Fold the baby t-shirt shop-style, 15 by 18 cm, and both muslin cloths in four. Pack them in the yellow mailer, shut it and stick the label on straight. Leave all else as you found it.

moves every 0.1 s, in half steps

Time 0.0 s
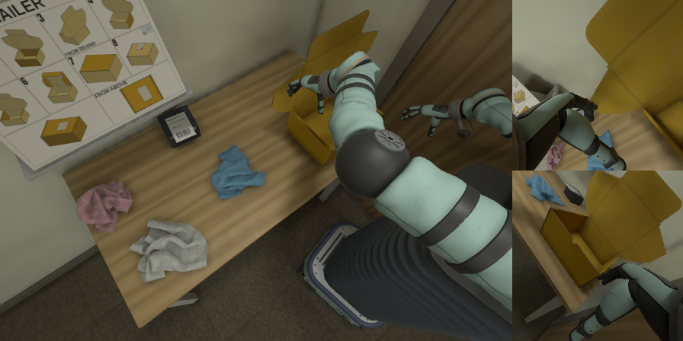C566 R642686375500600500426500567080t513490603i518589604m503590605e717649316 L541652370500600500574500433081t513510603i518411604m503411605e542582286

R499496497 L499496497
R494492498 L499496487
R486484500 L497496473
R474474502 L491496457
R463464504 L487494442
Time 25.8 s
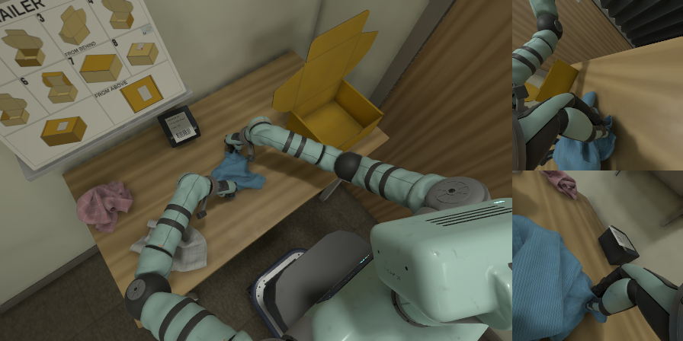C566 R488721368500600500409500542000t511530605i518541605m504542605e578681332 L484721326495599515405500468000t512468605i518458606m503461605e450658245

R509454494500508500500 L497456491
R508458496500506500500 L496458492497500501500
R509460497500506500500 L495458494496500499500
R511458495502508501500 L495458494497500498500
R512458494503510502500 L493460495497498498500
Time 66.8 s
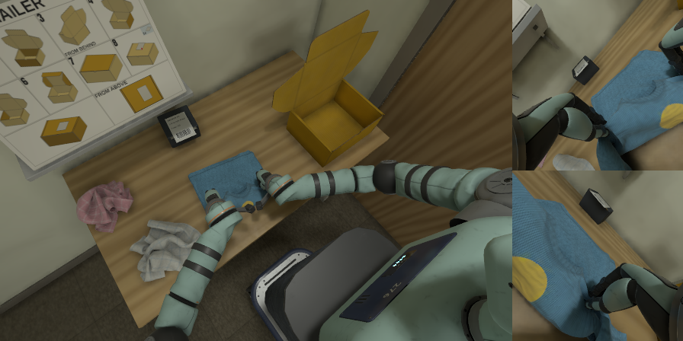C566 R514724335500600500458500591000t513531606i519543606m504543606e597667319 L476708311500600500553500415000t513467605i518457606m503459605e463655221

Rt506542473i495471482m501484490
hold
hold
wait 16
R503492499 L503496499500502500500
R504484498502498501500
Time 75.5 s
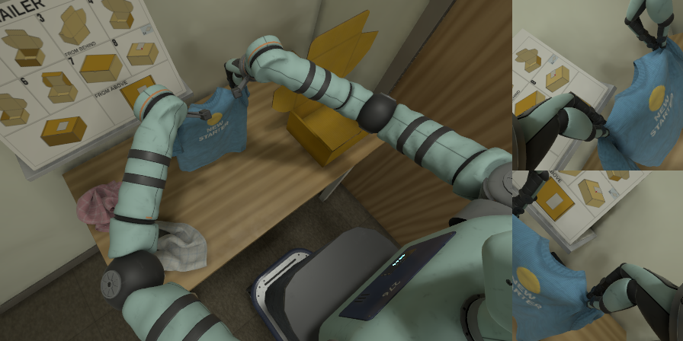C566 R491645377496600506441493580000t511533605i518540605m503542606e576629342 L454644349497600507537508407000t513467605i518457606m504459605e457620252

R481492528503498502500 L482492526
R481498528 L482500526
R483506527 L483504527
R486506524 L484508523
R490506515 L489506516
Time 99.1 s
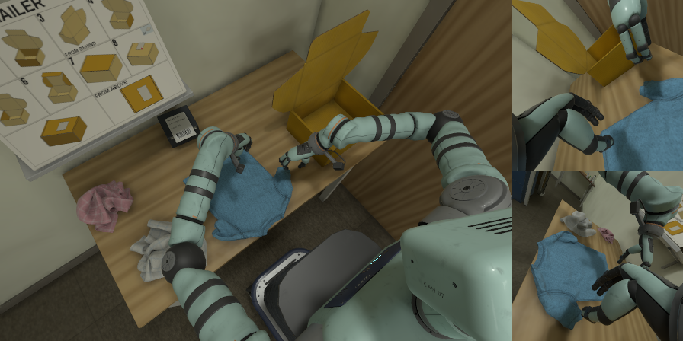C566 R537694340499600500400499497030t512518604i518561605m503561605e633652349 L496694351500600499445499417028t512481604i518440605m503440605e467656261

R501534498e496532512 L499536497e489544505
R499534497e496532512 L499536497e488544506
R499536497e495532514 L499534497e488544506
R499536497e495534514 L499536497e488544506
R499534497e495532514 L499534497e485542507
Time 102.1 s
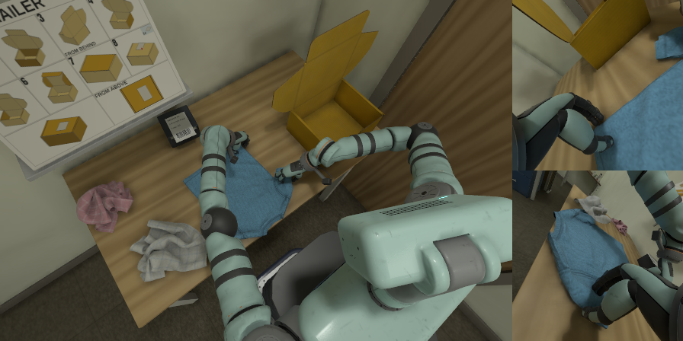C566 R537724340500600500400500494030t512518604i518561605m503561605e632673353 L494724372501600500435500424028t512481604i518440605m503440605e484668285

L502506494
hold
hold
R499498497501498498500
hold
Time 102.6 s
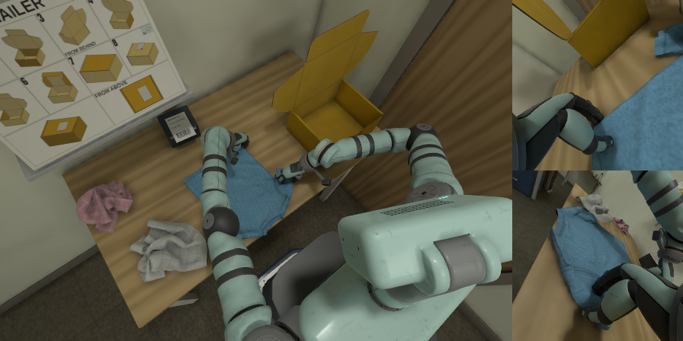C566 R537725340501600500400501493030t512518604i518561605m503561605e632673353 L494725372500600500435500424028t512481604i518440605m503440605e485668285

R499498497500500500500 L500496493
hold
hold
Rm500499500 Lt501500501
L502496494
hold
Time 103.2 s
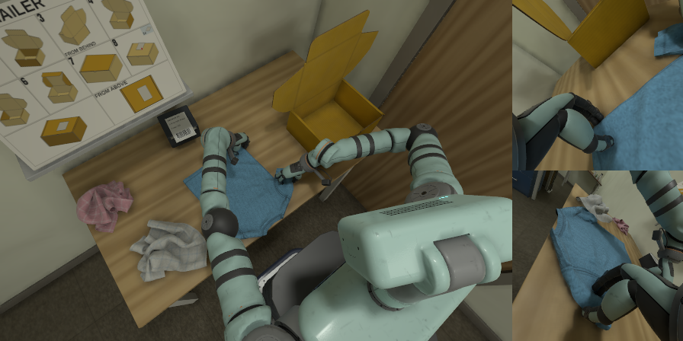C566 R537725340500600500400500493030t512518604i518561605m503560605e632673353 L494725372501600500435500424028t513481605i518440605m503440605e484668284

hold
R499498497 L499498494
R499500497 L501500496
R499502497 L502500494
R499502497 Lt500500499
hold
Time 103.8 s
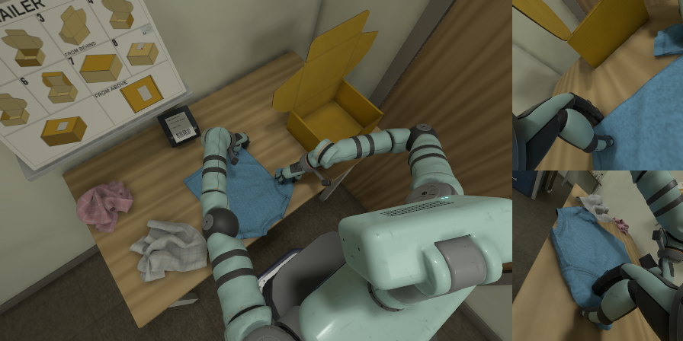C566 R537725340500600500400500493029t512518604i518560605m503560605e632674353 L494725372500600500435500424028t512481605i518440605m503440605e484668284

Rm500501501
Ri500500501 L501500496t501500500
R501502498
L499500494
Ri500501500
Rm501502501
Lt502501500
Rt500501500i500498500m500499500 Lt501499500i500501500m500502500
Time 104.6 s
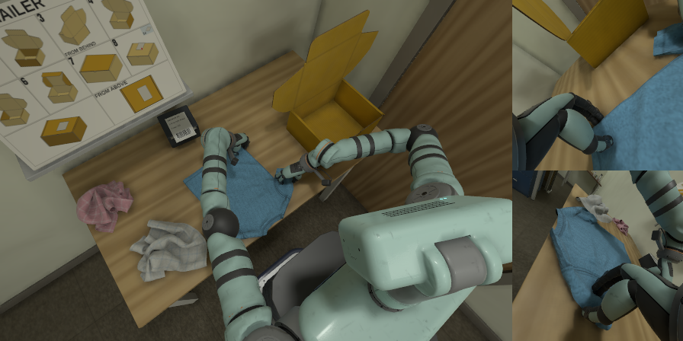C566 R537725340500600500400500493029t512518604i518560605m504560605e632674353 L494725371500600500435500424028t512481604i518440605m503440605e485668285

R497502498t500505500i500495500m500495500 L499500494t501496500i500504500m500505500
R495502497 L497502493
R495502497i500495500m500495500 L497502491i500504500m500505500
R494502498t500504500i500495500m500495500 L495500489t500497500i500504500m500505500
R494502498t500504500i500495500m500495500 L495502489t500497500i500504500m500505500
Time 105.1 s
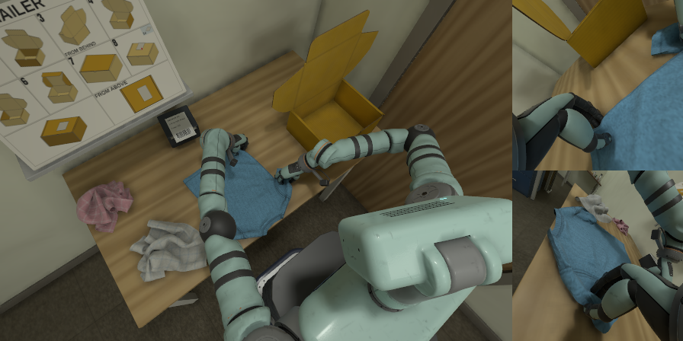C566 R535725340500600500400500493018t513523604i518554605m504554605e631674353 L493725371500600500435500424018t512476604i518445605m504446605e483669283

R497500498t500504500i500495500m500496500 L494502491i500504500m500505500
R497502498t500504500i500495500m500496500 L494500491t501498501i500504500m500505500
R494502498t500504500i500495500m500496500 L497502491t500499501i500504500m500505500
R494502498t500504500i500495500m500496500 L495502489t500499501i500505500m500505500
R494502498t500505500i500495500m500496500 L495502489t501498501i500505500m500506500
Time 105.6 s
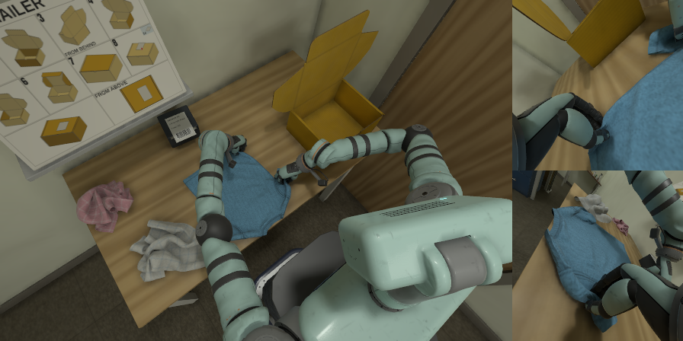C566 R534725340500600500400500493006t513528605i518547605m504547605e629675353 L492726369500600500435500424006t512470604i518451605m504454606e480671282

Rt500505500i500495500m500496500 L496502492t501498501i500505500m500506500
Rt500506500i500495500m500496501 Lt501497501i500506500m500506500
R499502497t500507499i500494499m500496500 Lt501496500i500506499m500507499
Rt500506499i500494498m500495500 L496502495t501494500i500507499
Rt500503499m500494500 L496502495t501494498m500505497
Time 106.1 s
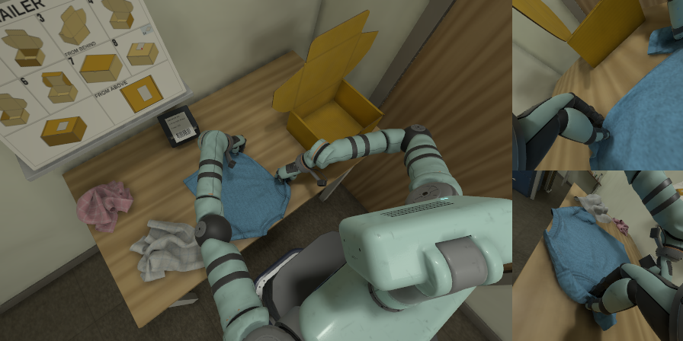C566 R533725339500600500400500493001t512529606i518543606m504543606e628675353 L492725369501600500435500424000t512470606i518456606m503458607e480671281

Rt501517495i499491497m500496498 Lt503478491i498515494m501510495
R501502498t504532486i497481491m501492495 Lt505464480i496525487m502515491
Rt506544474i496473484m501488491 Lt506459474i495529483m503517489
Rt506544472i496472482m501486491
Ri496472483 Lm503517489
hold
Rt507543473
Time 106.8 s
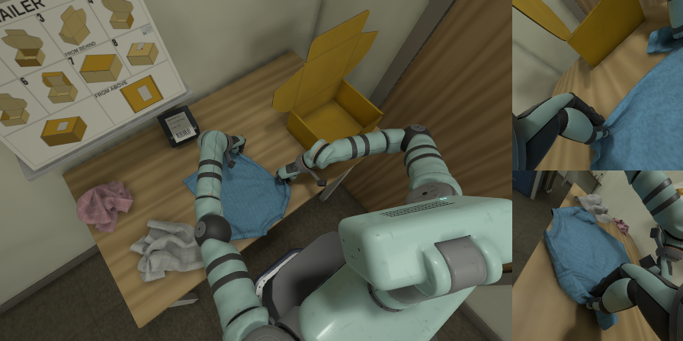C566 R533725339500600500400500493000t512530606i518542606m503543605e628675353 L492725369501600500435500424000t513468605i519457606m503459607e480671281

hold
hold
R499494497501496498500 L499498494501500498500
R499484497501494498500 L499494494504500498500
R496472495501490496500 L499488494504500498500i496528483
R494464491502486494500 L497482493505502496500
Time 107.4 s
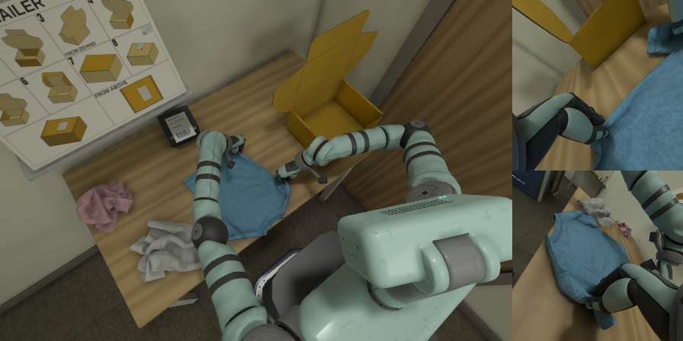C566 R533722339502600500401502489000t512530606i518542606m503543605e627672355 L492724369502600501435502424000t513467605i518457606m503459606e478672280

R492464490502484494500 L497482493506502495500
R491466489502484494500 L497484493506500495500
R491472489500484493500 L496484495505500496500
R491476489500484493500 L496486495505502496500
R489480488502484494500 L497488493506502495500
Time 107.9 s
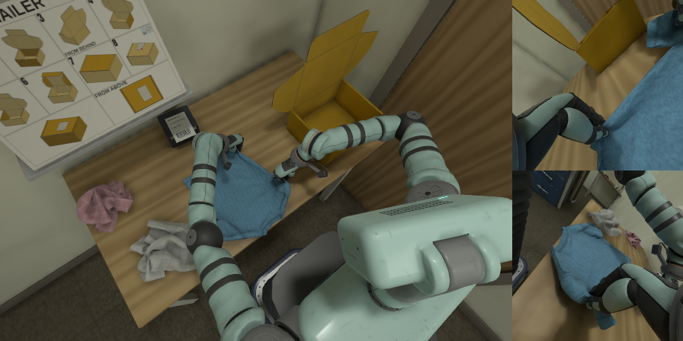C566 R531714337508600503404509472000t512530606i518542606m503542605e621666359 L491721368506600507434510425000t513467605i518457606m503459606e475674277

R486482485503484492500 L496490492507502493500
R483484483503482492500 L494490491507502493500
R481486482503482492500 L494490491507502493500
R480486479504482491500 L494492491506502495500
R477488477504482491500 L492492490506502495500
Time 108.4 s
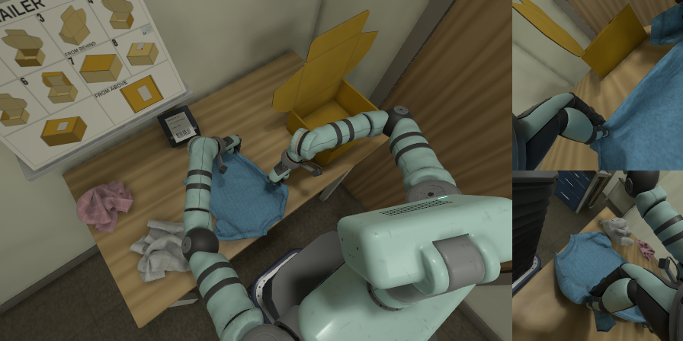C566 R527711333514599508411516458000t513530606i518542606m503542605e610664362 L489719367512598513434518427000t513467605i518457606m503459606e472677274

R477488477503482492500 L492492490507502493500
R477490477503482492500 L494494488507500493500
R476492478506482492500 L494494488507500493500
R476494478506482492500 L492494490507502493500
R477496477506482492500 L494496491507502493500
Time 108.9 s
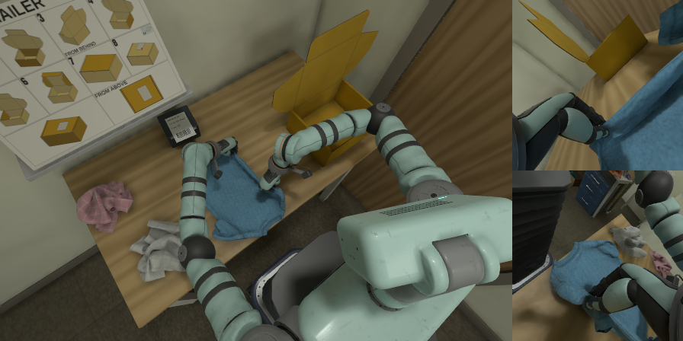C566 R520709327521597516422526443000t513530606i518542606m503542605e596661362 L487718365519596520434528430000t513467605i518457606m503459606e470680270

R480500479506482492500 L494498491507502493500
R480504479507482493500 L492500490507502493500
R480506479507484493500 L494500491506504492500
R480510479507484493500 L494500491506504492500
R482512480509484494500 L494502491507502493500
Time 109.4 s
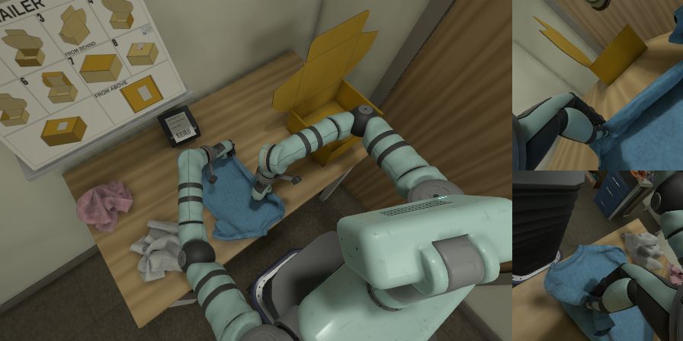C566 R514712322524593526434536433000t513530606i518542606m503542605e584661360 L486719364526593526435537434000t513467605i518457606m503459606e469683267

R482516480510484492500 L494504491507502493500
R482518480508482491500 L494504491507502493500
R482520480507482493500 L494506491507502493500
R482522480507484493500 L494506491506502495500
R487520484506488495500 L496504492506502495500
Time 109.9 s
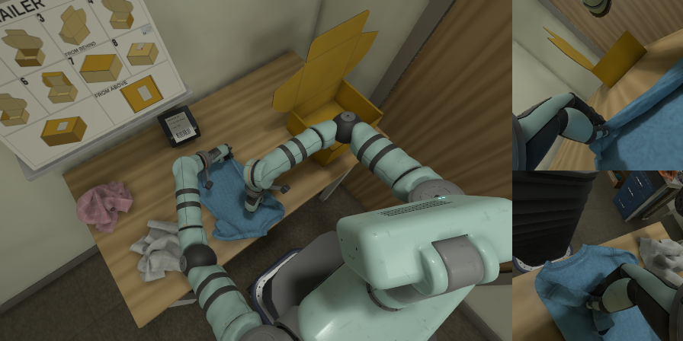C566 R509718317526589537449546427000t513530606i518542606m503542605e572662355 L484721362532589532436545438000t513467605i518457606m503459606e470686265

R491512489505490496500 L497502493
R496504495 L501500496501500498500
R499500497
hold
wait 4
R503496499 L503496499
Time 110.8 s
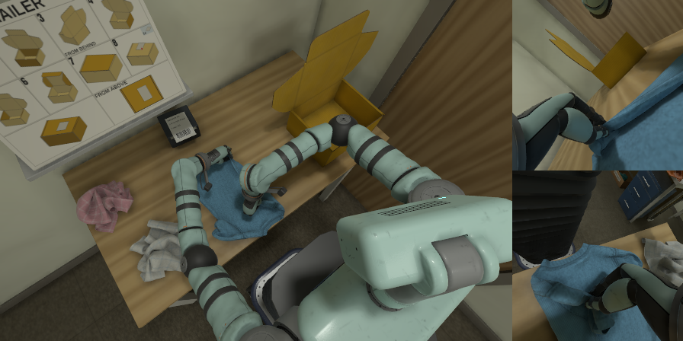C566 R508719316526588540451547426000t513530606i518542606m503542605e569663353 L483721362534588532437547439000t513467604i518457606m503459606e470686265

hold
R503496499
hold
hold
R498500496501498498500 L499496497
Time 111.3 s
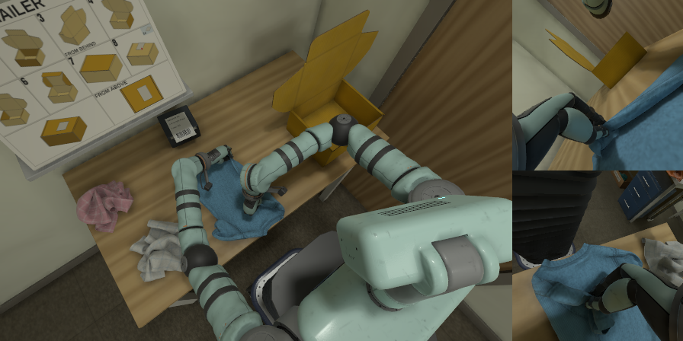C566 R509719316526588539451547426000t513530606i518542606m503542605e569663353 L484721362534588532437547439000t513467604i518457606m503459606e471686265

R497502493 L498496496500502500500
R497502493503498499500 L498498496
R497504493503496499500 L499498494
R497504493503496499500 L499496494
R497502493501496498500 L498496496
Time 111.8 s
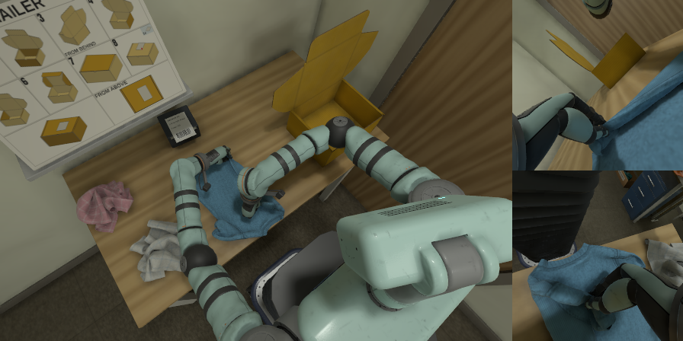C566 R507721315526587542454549426000t513530606i518542606m503542605e567663352 L483722361534588532436547439000t513467604i518457606m503459606e470686265

R498500496501498498500 L498496496
hold
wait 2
R501496498 L501496496
R499496494t504533483i498481490m501493495 L497496493t504471484i498520489m502509493
R496496492t501511495i500501499m500505499 L494496491499500502500t501492496i499502498m501495498
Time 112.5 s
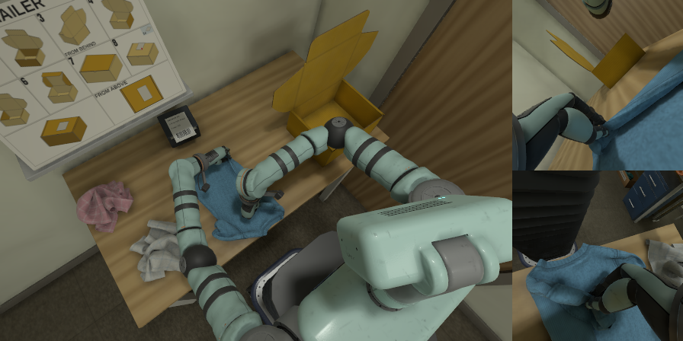C566 R507721314526587543455550426000t513530606i518542606m503542605e566663351 L482721361534588532436547439000t513467604i518457606m502459606e470686265

R494496491t500494498i500512499m500514500 L491496489t500509500i500487500m501485499
R494496491t500490499i500515499m500514500 L491496489499500502500t500512500i500484500m502486499
R496496492t500488500i500514499m500513501 L491496489499500502500t500515501i500486499m502486500
R496496492t500492500i500508500m500505500 L491496489498500503500t500508500i500494499m501494500
R494496491t500498500i500501500m500501500 L492496490t500502500i500500499
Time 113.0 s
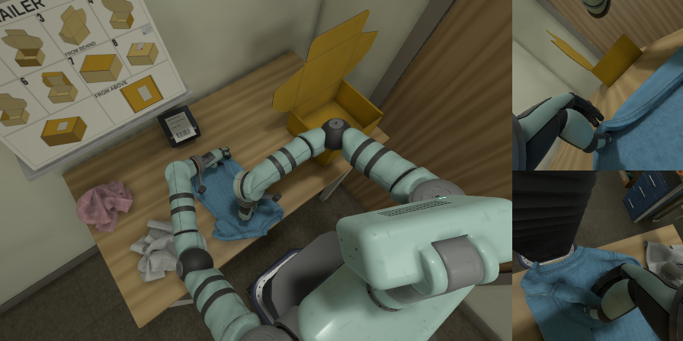C566 R505721312526587543455550426024t513522604i518558605m503558605e563663350 L479721358532590531435545438024t513479604i518441605m504442605e468686263

R494496491 L492496490i500502500m500501500
R495496494m500499500 L491494489499500502500
R495496494 L491494489
R494494491 L494496488499500502500
R496494492 L494496491
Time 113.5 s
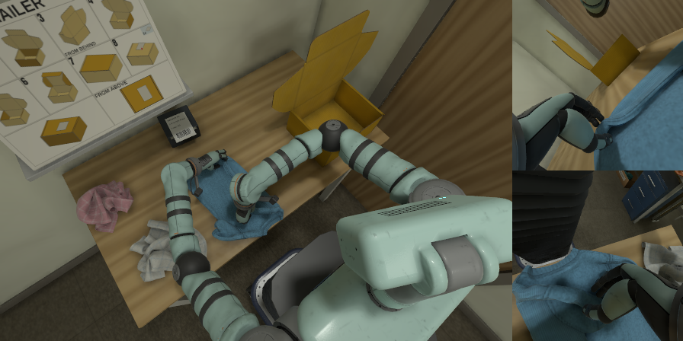C566 R503720310526587543455550426022t513522604i518557605m503557605e561663348 L476721355531590530435543438022t513478604i518443605m504443605e466687260

R498496496 L496496492499500502500
Lt500494499i500503500m500501500
R501498498 Lt500501500i500499500m500499500
Lt500501500i500500501m499500500
Li500499500
L501496498
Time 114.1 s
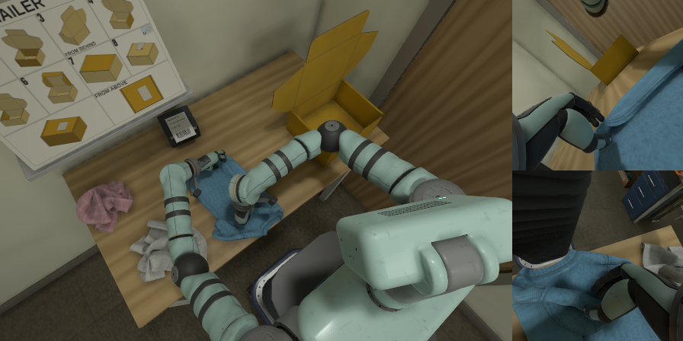C566 R502720310526587543455550426022t513522604i518557605m503557605e560663348 L475721355531591529434542438022t513478604i518443606m503443605e465687260

R503494499
R501480498498502503500 L498484492499498502500
R498464499495506504500e505492506 L494468484497496505500
R496448499492508504500 L489452473494494508500
R494438501490512508500 L487442466492492509500
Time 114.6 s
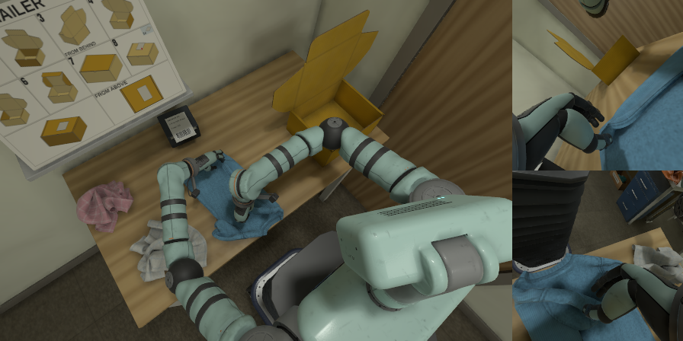C566 R502715310526588539452547426022t513522604i518557605m503557605e561660349 L474717352528592528435539435022t513478604i518443605m503443605e461686255

R498448503493518510500 L488450465491490506500
R499462504496522509500 L488462465492486504500
R503468507497526508500 L490468466493486503500e467486463
R503470507497528508500 L490468466493486503500e468484466
R504472508499528509500 L491470464493486503500
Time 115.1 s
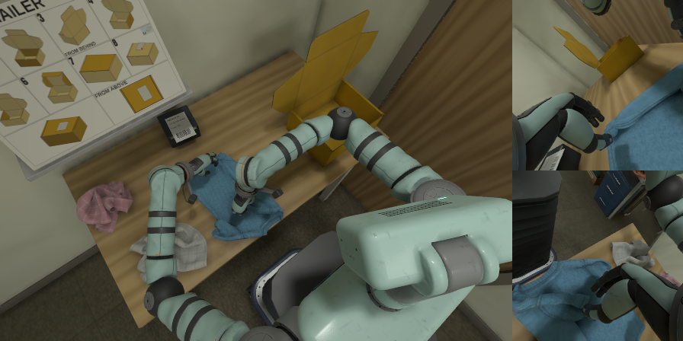C566 R501703311525592529434538435022t513522604i518557605m503557605e566654353 L470706343520595524441531425022t513478604i518443605m503443605e451683244

R505472511499526509500 L491470464493486503500
R506472512498526510500 L492470465494486501500
R509474511499528509500 L493472464494486501500
R511476512499528509500 L493472464493486503500
R511476515499528509500 L492474465493486503500
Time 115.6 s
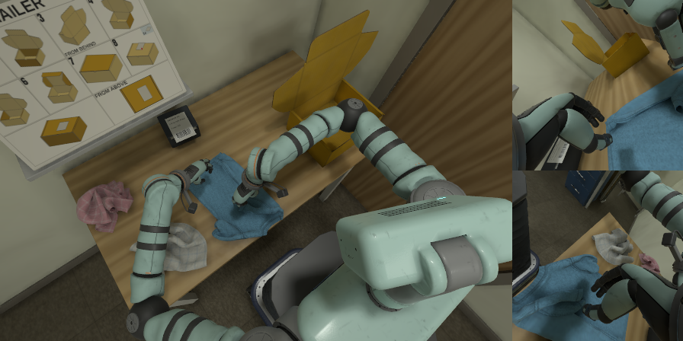C566 R502696314523595521415530456022t513522604i518557605m503557605e572650357 L467698332514597520453524415022t513478604i518443605m503443605e445678234

R513478516497528508500 L492476465493484503500
R514480515499526509500 L495476465493484503500
R516480516499526509500 L495478465493486503500
R517480517499528509500 L495478465493486503500
R520482521499528509500 L496480463493486503500
